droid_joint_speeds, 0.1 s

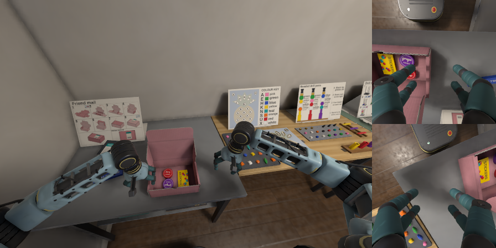R joints 44 61 -55 116 72 -89 -20, 416 -238 913, 0 9 -100, 38 92 9, 58, tips 19 -37 131, 19 37 131, -19 37 131, -19 -37 131. L joints 46 42 -61 119 55 -98 -25, 410 136 909, 11 -1 -99, -1 100 -1, 69, tips 19 43 131, 19 -43 131, -19 -43 131, -19 43 131. Torso joints 736. Base. Camera 137 -12 1445, 75 -11 -65, -15 -99 0

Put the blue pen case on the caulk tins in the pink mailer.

[0.00, 0.00, 0.00, -0.01, 0.00, 0.00, 0.00, 0.48, 0.000, 0.000, 0.000, 0.000, 0.000, 0.000, 0.000, 0.000, 0.000, 0.000, 0.000, 0.000, -0.19, 0.52, 0.37, -0.16, 0.26, 0.18, 0.35, 0.38, 0.000, 0.000, 0.000, 0.000, 0.000, 0.000, 0.000, 0.000, 0.000, 0.000, 0.000, 0.000, 0.000, 0.000, 0.000, 0.00]
